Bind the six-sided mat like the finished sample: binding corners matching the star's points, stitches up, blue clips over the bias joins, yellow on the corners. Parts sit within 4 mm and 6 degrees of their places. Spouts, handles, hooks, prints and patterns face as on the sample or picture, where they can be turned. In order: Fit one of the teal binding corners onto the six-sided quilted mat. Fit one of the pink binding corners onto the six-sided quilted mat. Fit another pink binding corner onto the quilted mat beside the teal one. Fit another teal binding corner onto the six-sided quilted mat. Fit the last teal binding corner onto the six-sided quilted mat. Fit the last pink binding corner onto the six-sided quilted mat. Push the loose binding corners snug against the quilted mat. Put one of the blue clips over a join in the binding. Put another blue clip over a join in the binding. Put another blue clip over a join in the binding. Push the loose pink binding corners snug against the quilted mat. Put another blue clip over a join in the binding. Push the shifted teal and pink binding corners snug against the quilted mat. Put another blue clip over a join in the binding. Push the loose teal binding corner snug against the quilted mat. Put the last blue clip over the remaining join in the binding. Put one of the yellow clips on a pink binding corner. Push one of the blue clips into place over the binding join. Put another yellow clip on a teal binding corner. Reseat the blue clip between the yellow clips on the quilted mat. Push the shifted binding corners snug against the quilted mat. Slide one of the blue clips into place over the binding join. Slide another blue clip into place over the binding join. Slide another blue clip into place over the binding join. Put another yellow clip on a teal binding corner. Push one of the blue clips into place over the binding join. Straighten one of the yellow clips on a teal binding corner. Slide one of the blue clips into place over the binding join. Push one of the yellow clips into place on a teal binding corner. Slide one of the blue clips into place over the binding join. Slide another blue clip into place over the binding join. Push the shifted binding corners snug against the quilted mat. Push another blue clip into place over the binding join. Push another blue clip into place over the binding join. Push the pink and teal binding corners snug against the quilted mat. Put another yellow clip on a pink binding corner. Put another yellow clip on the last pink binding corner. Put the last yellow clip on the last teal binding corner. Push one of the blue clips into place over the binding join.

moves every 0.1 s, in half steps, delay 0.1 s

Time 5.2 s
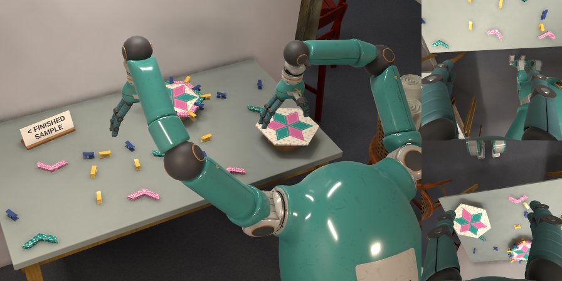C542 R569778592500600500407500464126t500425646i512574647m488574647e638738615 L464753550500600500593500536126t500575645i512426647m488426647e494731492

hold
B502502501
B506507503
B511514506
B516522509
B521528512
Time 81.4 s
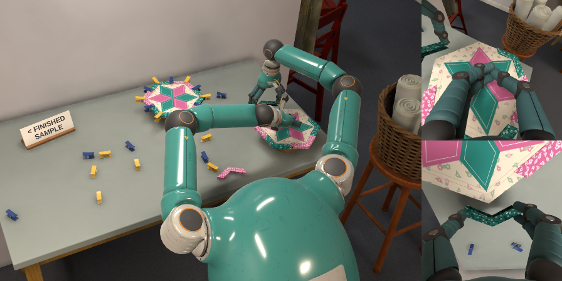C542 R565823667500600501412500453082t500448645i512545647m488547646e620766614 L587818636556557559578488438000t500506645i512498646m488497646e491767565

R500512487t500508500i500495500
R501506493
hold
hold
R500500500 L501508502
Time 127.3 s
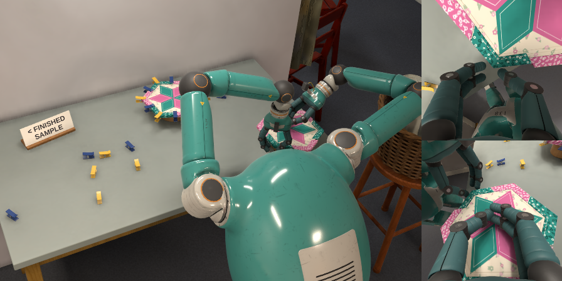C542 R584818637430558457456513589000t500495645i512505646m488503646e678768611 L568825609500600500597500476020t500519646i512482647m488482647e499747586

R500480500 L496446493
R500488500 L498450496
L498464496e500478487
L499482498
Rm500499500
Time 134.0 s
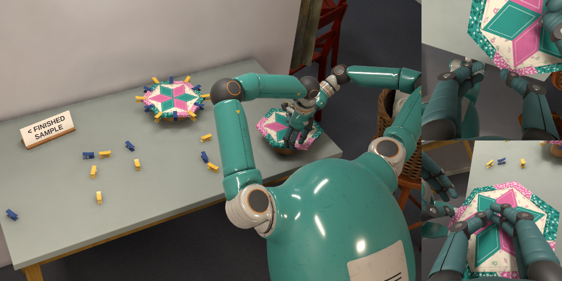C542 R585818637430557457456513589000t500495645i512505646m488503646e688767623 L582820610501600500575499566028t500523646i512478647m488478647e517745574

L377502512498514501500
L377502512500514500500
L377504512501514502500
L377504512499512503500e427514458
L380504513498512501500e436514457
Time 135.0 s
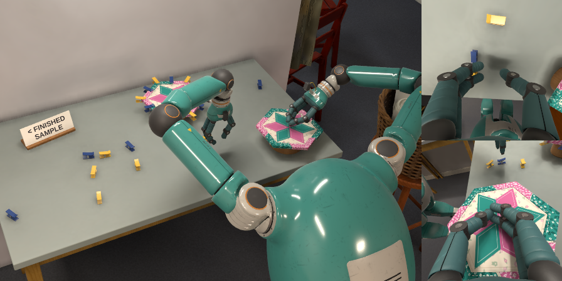C542 R585818637430557457456513589000t500495645i512505646m488503646e688767623 L516821617501600500589499545028t500523646i512478647m488478647e478754553

L377506512499512503500
L380506513498512501500
L378508514500514500500
L378510514501514502500e487518489
L377512512501514502500e492518498
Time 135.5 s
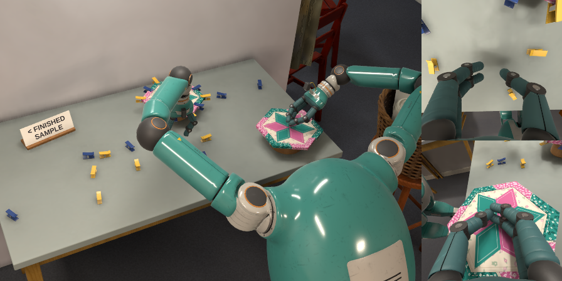C542 R585818637430557457456513589000t500495645i512505646m488503646e688767623 L486823621500600500594500535028t500523646i512478647m488478647e473760548

L380510513501514502500e497522511
L380514513500514500500e503526519
L384518513500514500500
L399518511501512502500
L419518510501510502500
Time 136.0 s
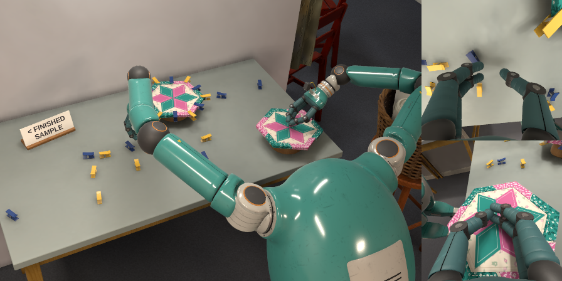C542 R585818637430557457456513589000t500495645i512505646m488503646e688767623 L452828625501600500597499523028t500523646i512478647m488478647e473768553

L447516506
L472514504
L490508503501502502500
L496502502
hold
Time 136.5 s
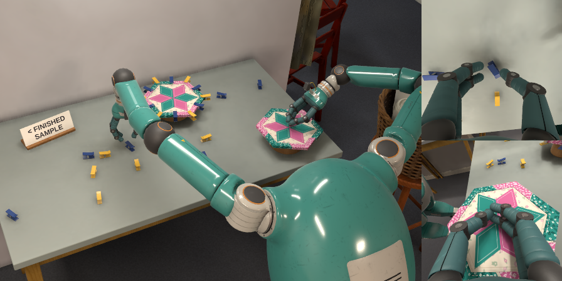C542 R585818637430557457456513589000t500495645i512505646m488503646e688767623 L444831626500600500598500519028t500523646i512478647m488478647e476773558

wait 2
L499508503501498502500
L501518506
L500532504
L501538502
L500532500
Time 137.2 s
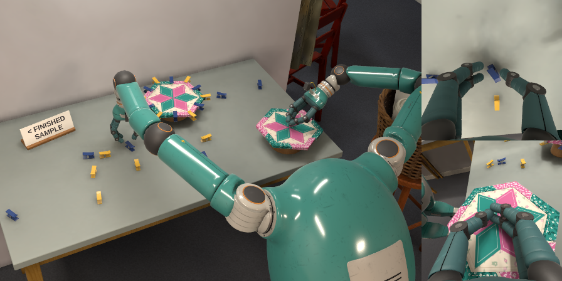C542 R585818637430557457456513589000t500495645i512505646m488503646e688767623 L444835626499600500598501520028t500523646i512478647m488478647e476776558

L500520500
L500510500500498500500
hold
hold
hold
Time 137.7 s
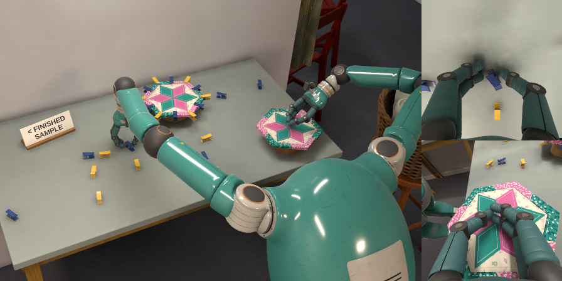C542 R585818637430557457456513589000t500495645i512505646m488503646e688767623 L444839626499600500598500521028t500523646i512478647m488478647e475777558

L501500502500502500500t500495500i500505500m500505500
hold
Lt500495500i500505500m500505500
Lt500495500i500505500m500505500
Lt500495500i500505500m500505500
Lt500495500i500505500m500505500
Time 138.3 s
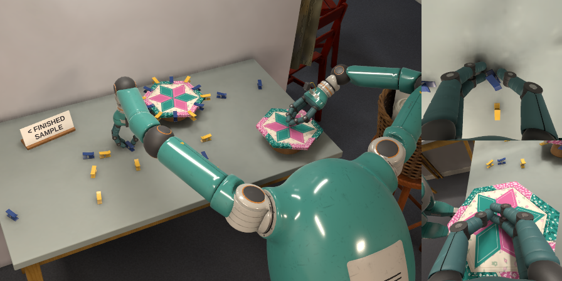C542 R585818637430557457456513589000t500495645i512505646m488503646e688767623 L444839627499600500598500520015t500517646i512484647m488484647e476777559

Lt500495500i500505500m500505500
Lt500495500i500505500m500505500
Lt500495500i500505500m500505500
Lt500495500i500506500m500505500
Lt500495500i500506500m500506500
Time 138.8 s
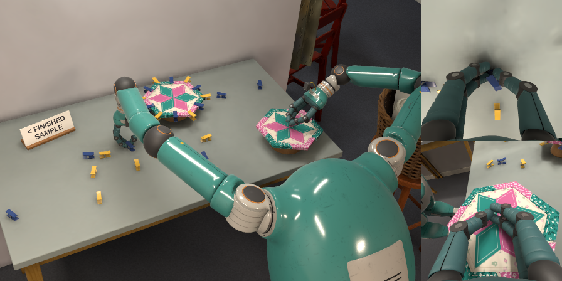C542 R585818637430557457456513589000t500495645i512505646m488503646e688767623 L444839627499600500598500520002t500510646i512491647m488490647e476777559

Lt500497499i500502499m500503499
Lt500495497i500502498m500505497
hold
L500498500t500493498i500504499m500509497
L500486500t500494498
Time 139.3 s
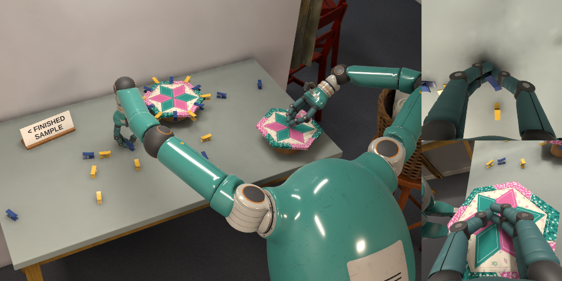C542 R585818637430557457456513589000t500495645i512505646m488503646e688767623 L444839627499600500598501520000t500507645i512495645m488490647e476777559

L502474499
L514470497500494500500
L535474493499484498500
L561476487499470498500
L584480484499458498500
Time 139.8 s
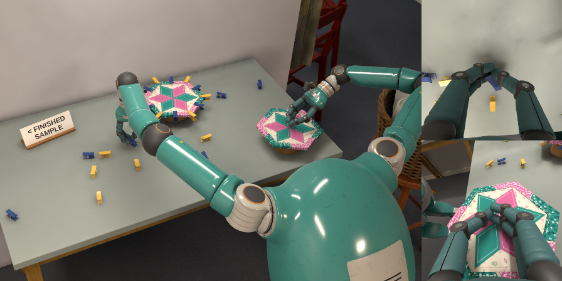C542 R585818637430557457456513589000t500495645i512505646m488503646e688767623 L449833626500600500596500528000t500507646i512497646m488491648e473771553

L600480482501452497500
L606482481500448496500
L611484478498446496500e497464474
L613486478498444496500e503464485
L612488480498444496500e507470492
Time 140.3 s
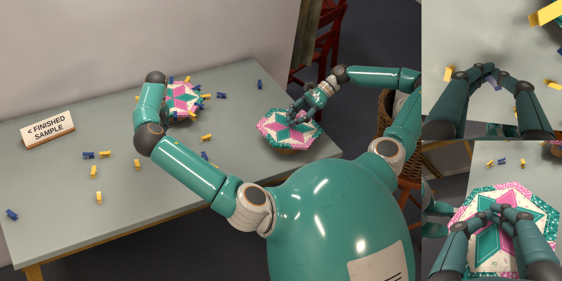C542 R585818637430557457456513589000t500495645i512505646m488503646e688767623 L474828621501600500577499564000t500507646i512497646m488491648e470763546

L610488481497444495500e508478498
L610488481497446495500e513474502
L611488478498446496500
L612490480498444496500
L612490480498444496500
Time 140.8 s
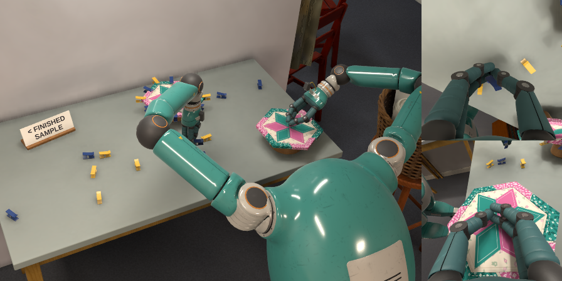C542 R585818637430557457456513589000t500495645i512505646m488503646e688767623 L506825614504600500532498595000t500507646i512497646m488491648e474754547

L610490481495444496500
L609488479495446496500e538468527
L609488479496446497500e542464527
L612490480496444497500e548464531
L610490481495444496500t500496498m500509496e554466532
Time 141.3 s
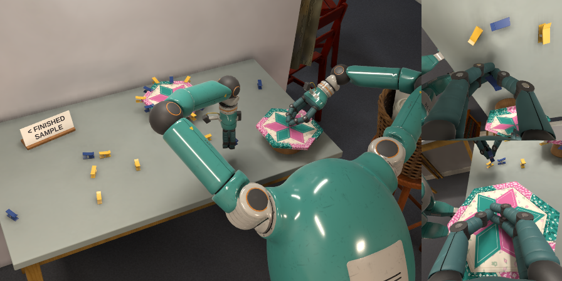C542 R585818637430557457456513589000t500495645i512505646m488503646e688767623 L533822609507600500488501599000t500507646i512497646m488491648e482748552

L608490480495446496500
L609490479495446496500
R500500500 L610494481495446496500e560484536
R496506502 L609504482495446496500e563496541
R496512505 L600516482496450497500e558510544
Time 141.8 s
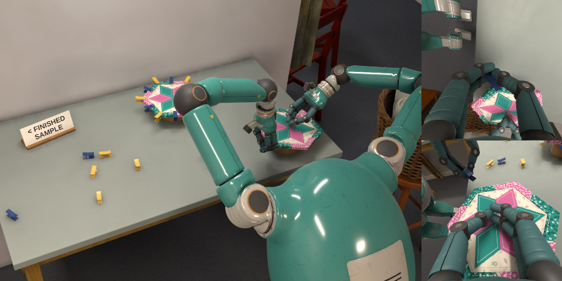C542 R585819637430557457456513589000t500495645i512505646m488503646e687767623 L566820603510600500437506578000t500507646i512497646m488491648e502740564

R494516506 L579522487496460497500e551510536
R493516504 L559524491496470497500e541506526
R496520502 L533522503499484498500
R500524500 L511520512
R502524499t500502499m500501501
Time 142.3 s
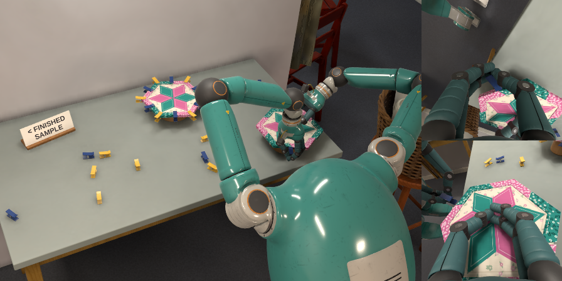C542 R584821638430557457456512589000t500495645i512505646m488501645e686768625 L582825600511599501419509558000t500507646i512497646m488491648e512742570

R502524499 L498506505
Rm500503502
Rt500502499m500504502 L501500502500498500500
hold
hold
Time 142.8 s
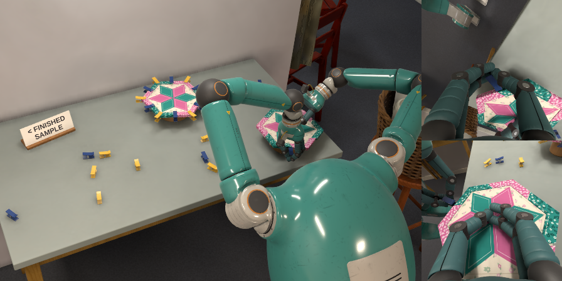C542 R583822638429557458456512589000t500494645i512504646m488500643e686768625 L582827601511599501418509557000t500507646i512497646m488491648e512742571

hold
Rm500504503
Rt500501499 L499500503
Rm500505503 L498500505
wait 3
L505498504497502499500
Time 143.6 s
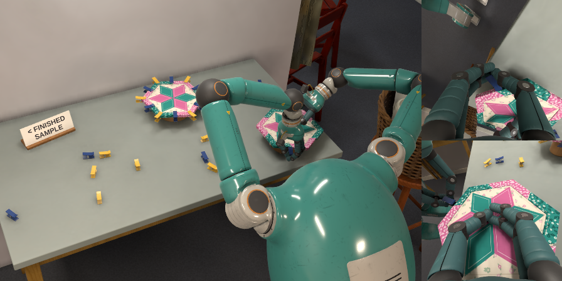C542 R583822638429557458456512589000t500493645i512504646m488500643e686768625 L582826602511599501418509557000t500507646i512497646m488491648e512742571

Rt500501499 L507498508
L506498515497502499500
Rm500506503 L502500521
L500500525
Rt500501500 L500500525
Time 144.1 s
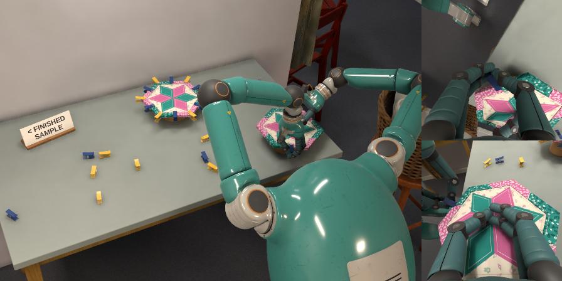C542 R583822638429557458456512589000t500493644i512504646m488500643e686768625 L583826605512599499419510558000t500507645i512497646m488491648e513744573

L502498524
L501498527
L502500524
hold
hold
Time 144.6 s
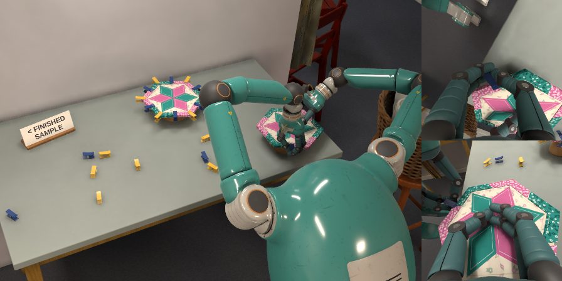C542 R583822639429557458456512589000t500494644i512504646m488501643e686768625 L583826607512599497420511559000t500506645i512497646m488488648e514746574

hold
L499498523503496501500t500496499i500504498m500515494
L499498528503492501500
L501498531502490499500t500492497m500514495
L501498531502490499500
hold
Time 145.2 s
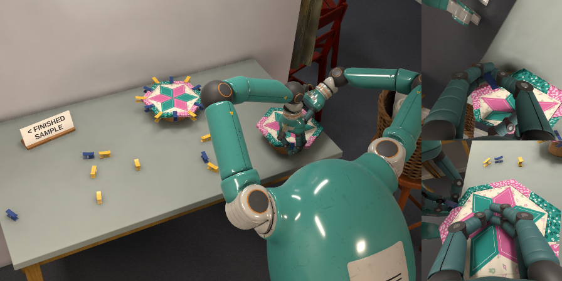C542 R584822639429557458456511589000t500494644i512504646m488502642e686768625 L584826610512599497417511555000t500504645i512496646m488486649e516746575

L498500517
Lt500494497
hold
Lt500493496i500506497m500517494
R501524497 L496498518t500491495i500507497m500518493
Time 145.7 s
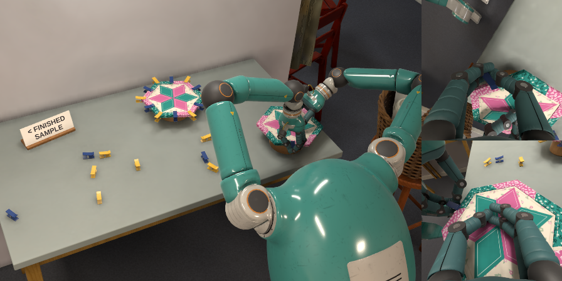C542 R584822639429557458456512589000t500493644i512504646m488500642e686768625 L584826611512599497417511554000t500504645i512496646m488486649e516746575

R501528497 L497498524
Rt500500499m500506504 L496500527
R503528496 L497500531t500491495
hold
L497498529504496500500
